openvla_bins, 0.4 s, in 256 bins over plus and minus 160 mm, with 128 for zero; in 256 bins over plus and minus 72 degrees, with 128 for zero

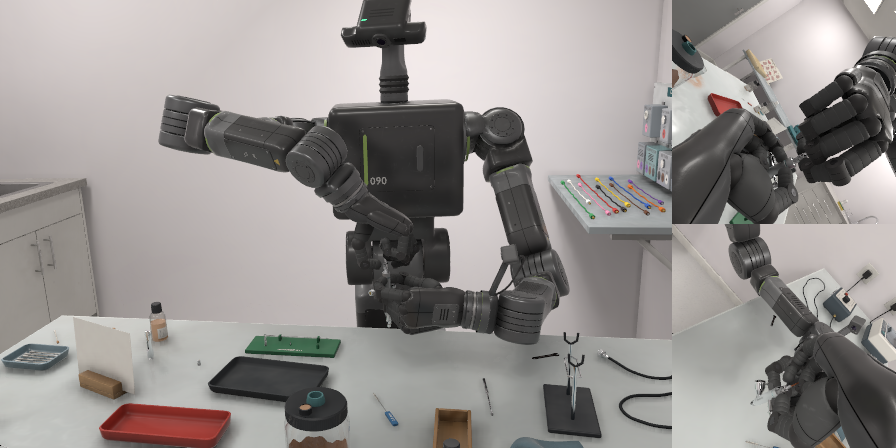R 81 76 983, 4 96 27, 99 -7 11, 6, tips 18 31 106, 18 62 108, 7 43 73, -10 41 63, -22 40 56. L 73 89 993, -70 -31 64, 71 -20 67, 0, tips 17 -35 106, 19 -55 108, 7 -45 63, -10 -43 56, -22 -42 51. Base. Camera 502, -4 -97 -24

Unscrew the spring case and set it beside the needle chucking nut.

127 128 127 127 183 143 17 128 128 128 128 128 128 128 128 129 128 128 130 128 128 130 128 128 128 128 128 128 0 128 128 128 128 128 128 128 128 128 128 128 128 128 128 128 128 128 128
